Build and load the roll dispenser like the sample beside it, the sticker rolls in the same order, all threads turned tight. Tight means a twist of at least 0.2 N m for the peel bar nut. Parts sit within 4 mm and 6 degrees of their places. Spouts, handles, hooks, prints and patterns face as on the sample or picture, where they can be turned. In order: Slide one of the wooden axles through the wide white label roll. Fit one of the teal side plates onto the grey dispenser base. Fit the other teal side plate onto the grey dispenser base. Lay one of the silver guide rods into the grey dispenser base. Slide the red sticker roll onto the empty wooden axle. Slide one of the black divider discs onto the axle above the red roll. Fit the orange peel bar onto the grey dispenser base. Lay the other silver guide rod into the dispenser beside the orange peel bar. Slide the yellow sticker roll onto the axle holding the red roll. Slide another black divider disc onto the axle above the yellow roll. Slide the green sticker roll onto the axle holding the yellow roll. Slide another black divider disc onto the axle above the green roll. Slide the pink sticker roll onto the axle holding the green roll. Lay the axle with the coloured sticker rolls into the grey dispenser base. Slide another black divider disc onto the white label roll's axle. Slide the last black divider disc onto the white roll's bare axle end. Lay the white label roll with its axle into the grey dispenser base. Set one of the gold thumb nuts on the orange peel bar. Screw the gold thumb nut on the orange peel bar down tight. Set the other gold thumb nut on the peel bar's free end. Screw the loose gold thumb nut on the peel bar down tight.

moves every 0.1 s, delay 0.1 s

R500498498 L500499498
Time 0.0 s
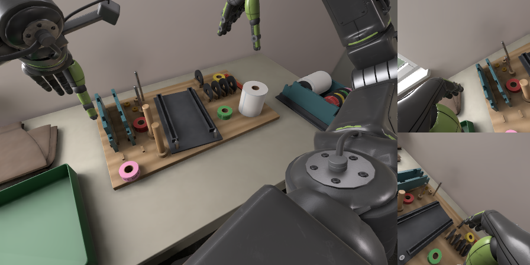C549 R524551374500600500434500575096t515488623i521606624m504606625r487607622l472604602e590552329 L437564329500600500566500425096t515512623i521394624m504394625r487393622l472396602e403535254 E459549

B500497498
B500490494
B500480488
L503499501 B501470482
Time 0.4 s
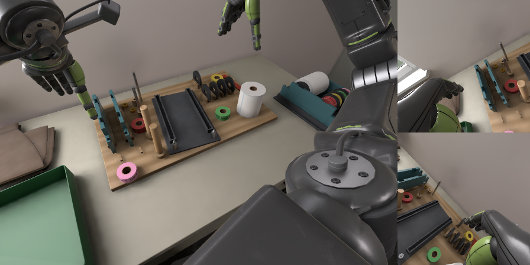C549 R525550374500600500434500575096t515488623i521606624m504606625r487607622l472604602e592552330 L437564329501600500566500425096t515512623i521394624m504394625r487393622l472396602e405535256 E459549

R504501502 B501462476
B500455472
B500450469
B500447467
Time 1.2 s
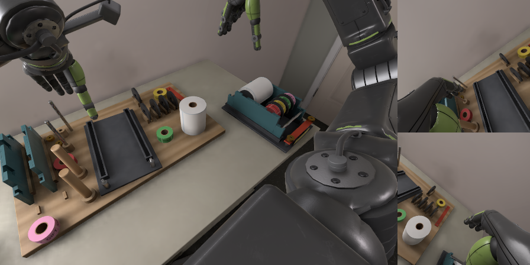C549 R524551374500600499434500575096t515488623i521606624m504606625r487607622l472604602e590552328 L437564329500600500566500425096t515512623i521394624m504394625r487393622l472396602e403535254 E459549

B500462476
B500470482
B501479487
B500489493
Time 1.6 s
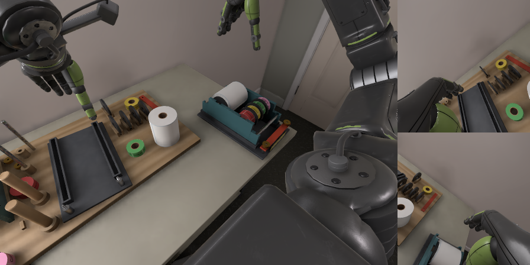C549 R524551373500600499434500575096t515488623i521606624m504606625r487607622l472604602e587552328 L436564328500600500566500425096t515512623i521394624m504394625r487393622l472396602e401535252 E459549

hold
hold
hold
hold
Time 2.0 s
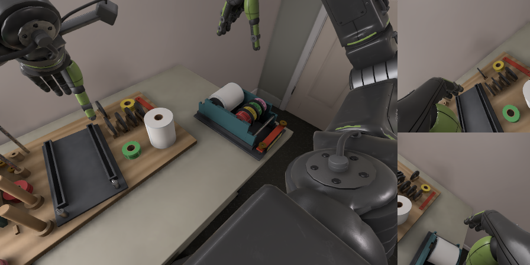C549 R524551374500600500434500575096t515488623i521606624m504606625r487607622l472604602e590552329 L437564329500600500566500425096t515512623i521394624m504394625r487393622l472396602e403535254 E459549

hold
hold
hold
hold
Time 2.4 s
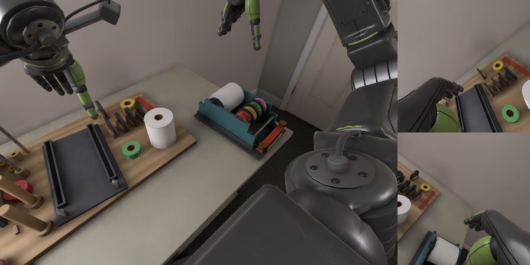C549 R524551374500600499434500576096t515488623i521606624m504606625r487607622l472604602e590552328 L437564329500600500566500425096t515512623i521394624m504394625r487393622l472396602e403535254 E459549

hold
hold
E508501
E531502
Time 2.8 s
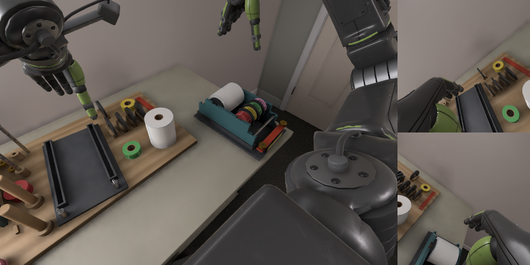C549 R525551374500600500435500576096t515488623i521606624m504606625r487607622l472604602e590552328 L438564329500600500566500425096t515512623i521394624m504394625r487393622l472396602e404535255 E460549

E564504
E595507
E615508
E616508
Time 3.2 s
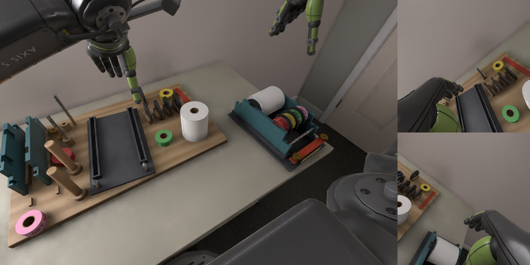C550 R572550358500600500464500593096t515488623i521606624m504606625r487607622l472604602e618552293 L474564345500600500537500407096t515512623i521394624m504394625r487393622l472396602e418535286 E479550

E600507
E567505
hold
hold
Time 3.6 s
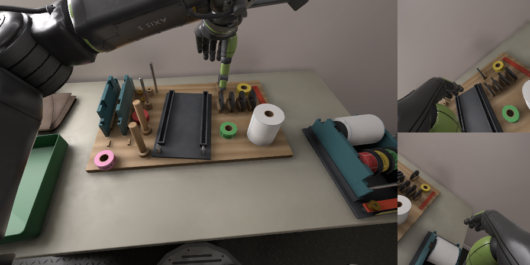C552 R611550326500600500498500600096t515488623i521606624m504606625r487607622l472604602e633551249 L515563347500600500503500400096t515512623i521394624m504394625r487393622l472396602e442534311 E499552

hold
hold
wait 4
L500501498499500498500
L502503496497500496500
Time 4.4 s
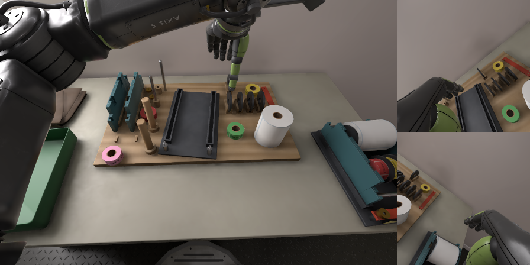C552 R613550324500600500500500600096t515488623i521606624m504606625r487607622l472604602e633551247 L517564347501600499501499400096t515512623i521394624m504394625r487393622l472396602e443535312 E500552

L503505495494500494500e499504501
L505506494492500492500e495502500
L507508491490499489500e495506501
L509509489487499486500e492508501
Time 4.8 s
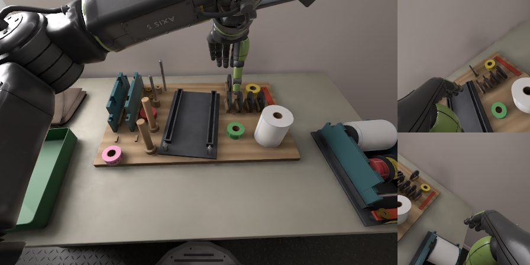C552 R613550324500600500500500600096t515488623i521606624m504606625r487607622l472604602e633551247 L521567344513598488501488401096t515512623i521394624m504394625r487393622l472396602e441537313 E500552

L511508487485498484500e491510501
L512506486483497482500e491512501
L514504483480496480500e490514501
L514500483477494478500e487514500
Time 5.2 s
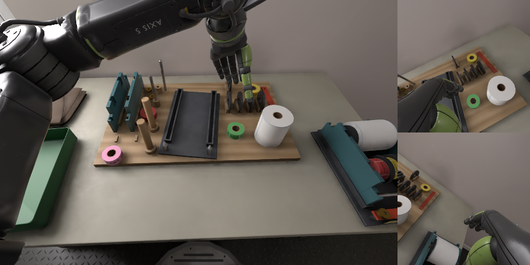C552 R613550324500600500500500600096t515488623i521606624m504606625r487607622l472604602e633551247 L528570337539585465498463407096t515512623i521394624m504394625r487393622l472396602e436542313 E500552

L513495484475493476500e487516500
L512488486472491475500e486518499
L511482488469489473500e484519498
L508476493466486473500e483520497
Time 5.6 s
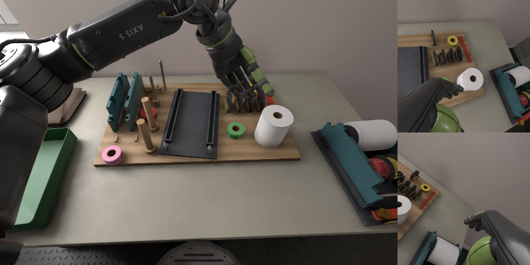C552 R613550324500600500500500600096t515488623i521606624m504606625r487607622l472604602e633551247 L535564330571545445489430429096t515512623i521394624m504394625r487393622l472396602e429549312 E500552

L504470500464485472500e483521496
L498466508462484471500e480521494
L491462518459482471500e480520493
L484460527457482471500e480522491
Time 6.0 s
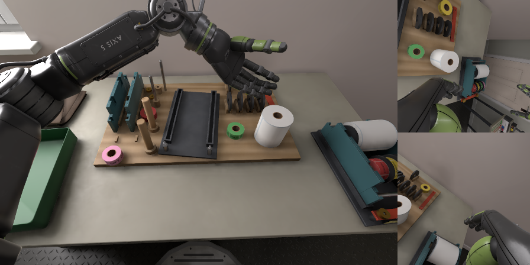C552 R613550324500600500500500600096t515488623i521606624m504606625r487607622l472604602e633551247 L536550333588488454470411465096t515512623i521394624m504394625r487393622l472396602e423556311 E500552

L476462534455482470500e482522491
L466465540454482470500e480521489
L458470544454482470500e479521487
L451476546455483469500e481522486
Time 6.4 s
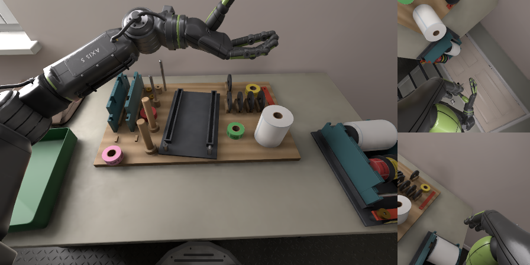C552 R613550324500600500500500600096t515488623i521606624m504606625r487607622l472604602e633551247 L522530354572432515430430514096t515512623i521394624m504394625r487393622l472396602e412567305 E500552

L446485544455485470500e481520485
L443494541456486471500e481518484
L443503535456487472500e481517483
L445512527457489474500
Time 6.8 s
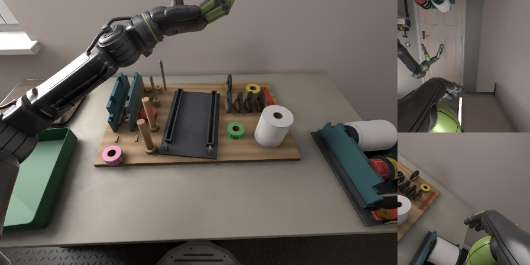C552 R613550324500600500500500600096t515488623i521606624m504606625r487607622l472604602e633551247 L496528375531439573405482526096t515512623i521394624m504394625r487393622l472396602e404574298 E500552

L449521519458490476500
L453529512458491479500e484512482
L457535506459492481500e485511482
L461539500459494484500e484508482
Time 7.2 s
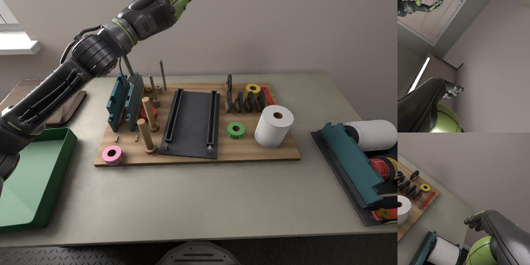C552 R613550324500600500500500600096t515488623i521606624m504606625r487607622l472604602e633551247 L475542382507490599404527509096t515512623i521394624m504394625r487393622l472396602e396579290 E500552

L462541495460494486500e485504483
L463541491461494488500e484501483
L462539487463493489500e485498484
L462535484464493491500e485496485
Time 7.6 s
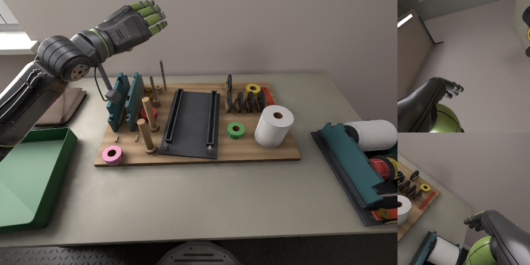C552 R613550324500600500500500600096t515488623i521606624m504606625r487607622l472604602e633551247 L458562378501546589412542479096t515512623i521394624m504394625r487393622l472396602e389580282 E500552

L461529482466493492500e486493486
L461524480468493492500e486492486
L462517478470493492500e487491487
L464511476473494492500e488490488
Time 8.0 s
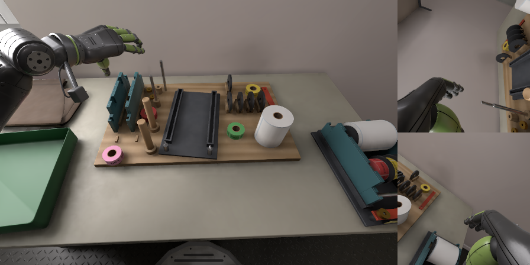C552 R613550324500600500500500600096t515488623i521606624m504606625r487607622l472604602e633551247 L442575369501582558420536451096t515512623i521394624m504394625r487393622l472396602e383577276 E500552

L467505476476495492500e489490489
L470502476478495493500e490490490
L474498477480496493500e492491491
L478495478483497494500e493492492
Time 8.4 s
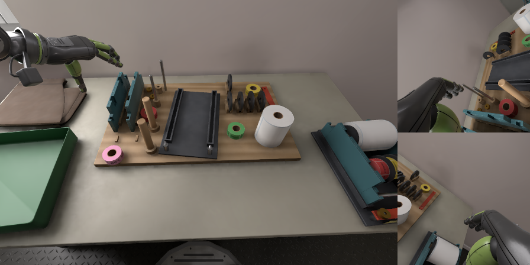C552 R613550324500600500500500600096t515488623i521606624m504606625r487607622l472604602e634551247 L430577357509596528428526435096t515512623i521394624m504394625r487393622l472396602e378573271 E500552

L481494480486498494500
L484493482489499495500
L487493485491499496500
L490494488493499497500
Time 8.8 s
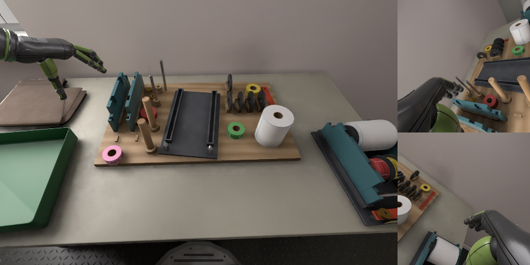C552 R613550324500600500500500600096t515488623i521606624m504606625r487607622l472604602e634551247 L424575349516598513431520430096t515512623i521394624m504394625r487393622l472396602e376570268 E500552

L494496492495500498500
L497497495
hold
hold
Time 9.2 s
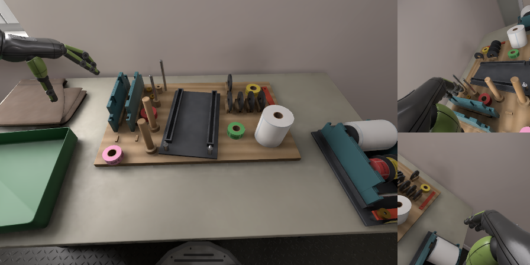C552 R613550324500600500500500600096t515488623i521606624m504606625r487607622l472604602e634551247 L421573346518598507432517429096t515512623i521394624m504394625r487393622l472396602e375569267 E500552

hold
R494505502503504504500
R487511505505507509500
R483514505506509512500
R481514506508510513500
